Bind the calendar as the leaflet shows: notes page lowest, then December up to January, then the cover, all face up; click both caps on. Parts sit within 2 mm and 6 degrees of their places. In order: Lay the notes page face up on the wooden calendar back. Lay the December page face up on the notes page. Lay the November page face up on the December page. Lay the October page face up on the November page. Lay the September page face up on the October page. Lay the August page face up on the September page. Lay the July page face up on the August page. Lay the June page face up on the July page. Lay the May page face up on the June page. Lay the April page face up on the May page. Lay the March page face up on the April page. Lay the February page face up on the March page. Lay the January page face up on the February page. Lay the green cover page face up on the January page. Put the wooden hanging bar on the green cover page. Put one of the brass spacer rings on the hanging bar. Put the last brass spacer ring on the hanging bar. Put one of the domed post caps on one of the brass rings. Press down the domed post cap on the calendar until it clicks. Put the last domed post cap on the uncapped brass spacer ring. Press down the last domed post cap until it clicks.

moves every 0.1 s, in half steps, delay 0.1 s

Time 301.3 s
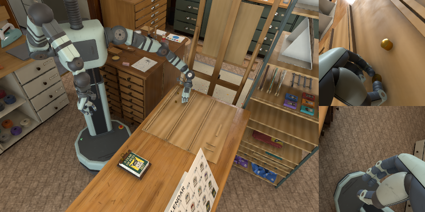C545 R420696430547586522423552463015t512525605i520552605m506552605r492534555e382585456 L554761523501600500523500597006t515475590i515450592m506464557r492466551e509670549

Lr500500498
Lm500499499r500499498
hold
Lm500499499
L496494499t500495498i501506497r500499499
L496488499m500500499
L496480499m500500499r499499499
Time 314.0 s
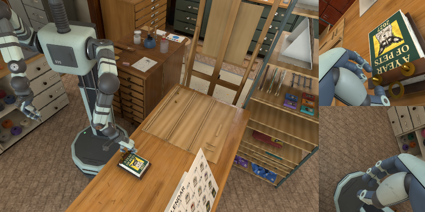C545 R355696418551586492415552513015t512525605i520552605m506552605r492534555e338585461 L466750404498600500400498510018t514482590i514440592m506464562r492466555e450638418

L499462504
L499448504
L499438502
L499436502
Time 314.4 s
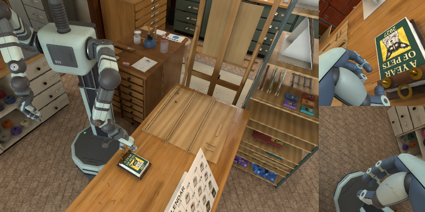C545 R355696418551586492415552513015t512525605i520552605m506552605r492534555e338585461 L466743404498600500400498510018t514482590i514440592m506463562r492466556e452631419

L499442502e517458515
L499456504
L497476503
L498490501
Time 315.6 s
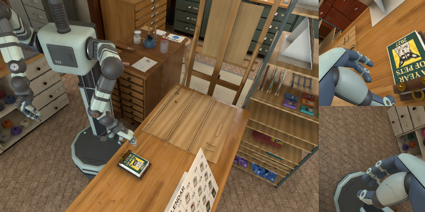C545 R355696418551586492415552513015t512525605i520552605m506552605r492534555e338585461 L466730404498600500400498510058t514500605i516417605m504442600r492466556e456621423

Lm501478501
hold
hold
Lm500499500
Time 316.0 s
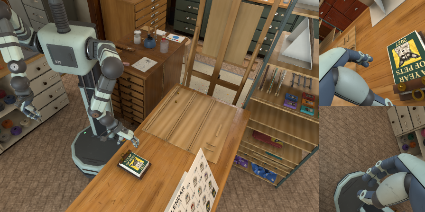C545 R355696418551586492415552513015t512525605i520552605m506552605r492534555e338585461 L466730404498600500400498510081t513510603i520411604m505411605r492466556e456621423

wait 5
L512500524500496500500t499494501i500504501m500502500
L527504546500492500500t499490501i500508501m500506500
L542506569500488500500t500488501i500510501m500509500
L550508585500486500500t500488500i500510500m500510500
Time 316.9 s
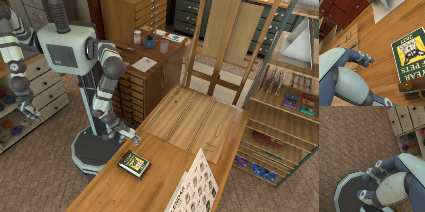C545 R355696418551586492415552513015t512525605i520552605m506552605r492534555e338585461 L469731408498600500400498507078t513505604i520416605m505413605r492466556e458621424

L556510595501486498500t500489500i500510500m500511500
L556510593501486498500t500489500i500510500m500511500
L554510593500486500500t500489500i500510500m500511500
L554508593500486500500t500494500i500511500m500511500e564514541
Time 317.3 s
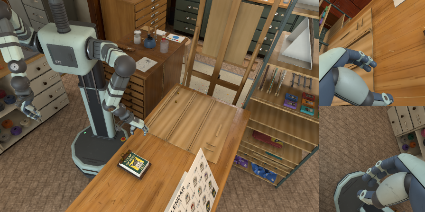C545 R355696418551586492415552513015t512525605i520552605m506552605r492534555e338585461 L481733427499600500400499497050t513491605i520429606m505426605r492466556e469623429

L556508595501484498500t500496500i500505500m500511500e568516549
L556510593501484498500t500497500i500505500m500505500e563514552
L557510591500486500500t500497500m500504500e556508556
L554510593500486500500t500499500e554504562
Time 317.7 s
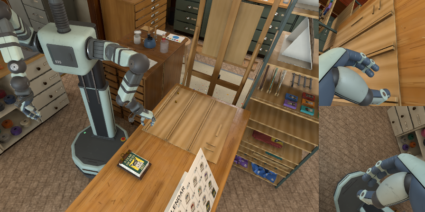C545 R355696418551586492415552513015t512525605i520552605m506552605r492534555e338585461 L493735446499600500401499486033t513484605i520438606m505439605r492466556e483626439

L554508593501486498500t500494499i500504499m500504499r500500499e546502560
L556508593501486498500t500499500i500501500m501500500r500501500e533496548
L556510593500484500500t500499500r500501500
L556508593500484500500m500499500r500500501
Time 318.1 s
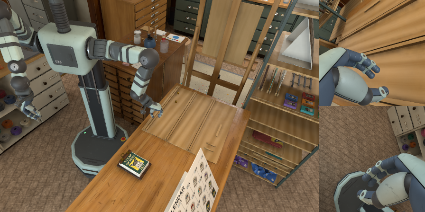C545 R355696418551586492415552513015t512525605i520552605m506552605r492534555e338585461 L505738466499600500403499475025t513480604i520442605m505442605r492466555e493626451

L558508594501486498500r500499500
L558508594501486498500
L556510595500486500500
L556508595498484499500
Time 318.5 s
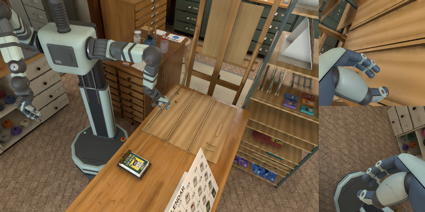C545 R355696418551586492415552513015t512525605i520552605m506552605r492534555e338585461 L517740485500600500406500465027t513480604i520441606m505441605r492466555e496626457

L556508595500484500500
L554510593500486500500
L554510593501486498500
L551512588501486498500
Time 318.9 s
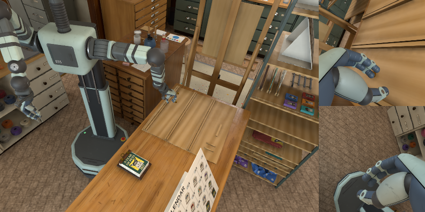C545 R355696418551586492415552513015t512525605i520552605m506552605r492534555e338585461 L529742505499600500411500455027t513480604i520441606m505441605r492466555e500633463

L541524571500488500500
L529536549500492500500
L514538526
L504532509
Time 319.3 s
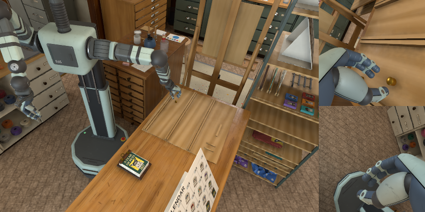C545 R355696418551586492415552513015t512525605i520552605m506552605r492534555e338585460 L538748520500600500415500447027t513480604i520441606m505441605r492466555e503641473

L498518499
hold
hold
hold
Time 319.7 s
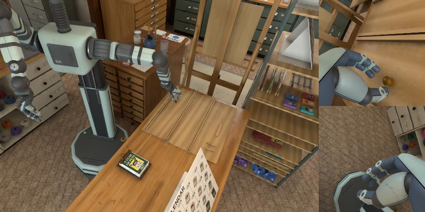C545 R355696418551586492415552513015t512525605i520552605m506552605r492534555e338585460 L539752521500600501415500447027t513480604i520441606m505441605r492466555e504643476

L499500502
L500502500498500499500
L499506496
L500508494
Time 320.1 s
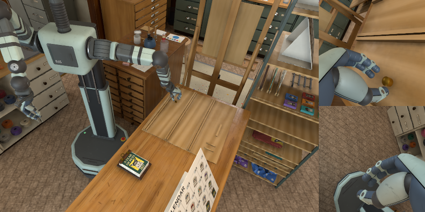C545 R355696418551586492415552513015t512525605i520552605m506552605r492534555e338585460 L539753520500600500415500447027t513480604i520441606m505441605r492466555e504644476

L499508498
L498508501
L497510503
L499510502
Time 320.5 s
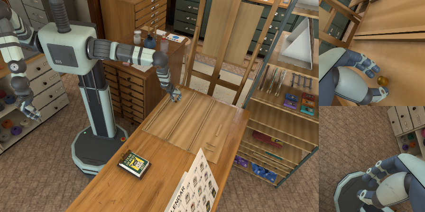C545 R355696418551586492415552513015t512525605i520552605m506552605r492534555e338585460 L539755519500600500415500447027t513480604i520441606m505441605r492466555e504645477

L499510502
L498512501
L498510501
L499510502
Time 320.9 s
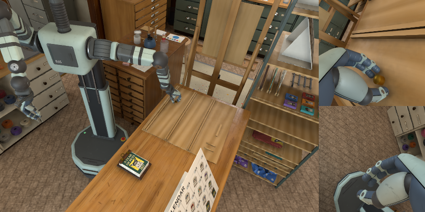C545 R355696418551586492415552513015t512525605i520552605m506552605r492534555e338585460 L539757519500600500415500447027t513480604i520441606m505441605r492466555e505646479

L498498501
L498498501
hold
hold
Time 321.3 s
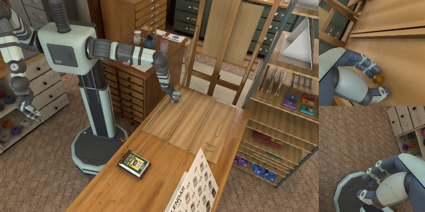C545 R355696418551586492415552513015t512525605i520552605m506552605r492534555e338585460 L539758519500600500415500447027t513480604i520442606m505441605r492466555e505647480

Li500499500
hold
Lt500499500i500502500
Lt500496500i500506500m500504500
Lt500495500
Lt500495500i500506500m500504500
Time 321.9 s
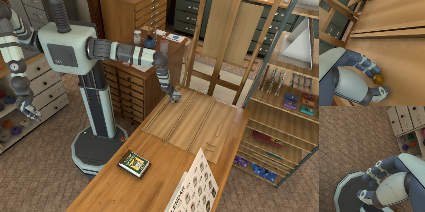C545 R355696418551586492415552513015t512525605i520552605m506552605r492534555e338585460 L539758519500600500415500447024t513479604i520443606m505442605r492466555e505647480

Lt500496500i500506500m500504500
Lt500496500i500506499m500504500
Lt500496500i500504499m500504500
Lt500501500i500502500m500505500
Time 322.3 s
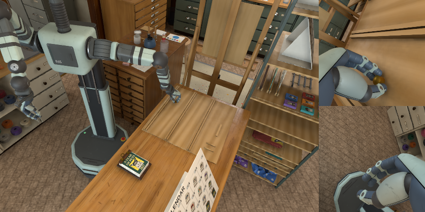C545 R355696418551586492415552513015t512525605i520552605m506552605r492534555e338585460 L539757519500600500415500447013t513474605i520450606m505447605r492466555e505647480

Lt500499500m500502500
Lt501494498i499504499m500501499
Lt501487496i499506497m500502498r500500497
Lt501488497i499505498
